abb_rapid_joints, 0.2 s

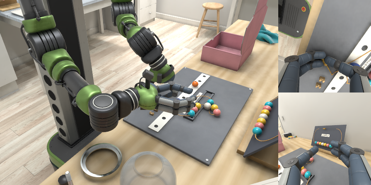R joints 14 8 78 90 -90 -4, 634 -136 150, 81 59 0, 59 -81 0, 30, tips 0 -24 146, 12 23 147, -12 23 147. L joints -39 8 90 -35 -77 -120, 484 -29 0, 0 0 -100, 94 33 1, 0, tips 0 8 129, 12 -6 130, -12 -10 131. Torso joints 648. Base. Camera 824 -615 523, -49 65 -59, 80 60 0
T_ROB_R: MoveAbsJ [14.0,7.7,78.2,89.9,-90.2,-4.0], vmax, fine, tool0;
T_ROB_R: g_MoveTo 30.2;
T_ROB_R: Set_thumb [0.0,-24.3,145.5];
T_ROB_R: Set_index [11.5,22.9,146.8];
T_ROB_R: Set_middle [-11.5,23.2,146.9];
T_ROB_L: MoveAbsJ [-39.2,7.6,90.5,-34.6,-76.8,-119.9], vmax, fine, tool0;
T_ROB_L: g_MoveTo 0.0;
T_ROB_L: Set_thumb [0.0,8.4,128.6];
T_ROB_L: Set_index [11.5,-6.4,129.7];
T_ROB_L: Set_middle [-11.5,-9.8,130.5];
Set_torso [647.9];
Set_base [0.0,0.0,0.0];

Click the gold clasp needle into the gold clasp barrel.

T_ROB_R: g_MoveTo 29.8;
T_ROB_R: Set_index [11.5,23.0,146.7];
T_ROB_R: Set_middle [-11.5,23.3,146.9];
T_ROB_L: Set_thumb [0.0,6.6,127.7];
T_ROB_L: Set_index [11.5,-6.5,129.6];
T_ROB_L: Set_middle [-11.5,-6.5,128.6];
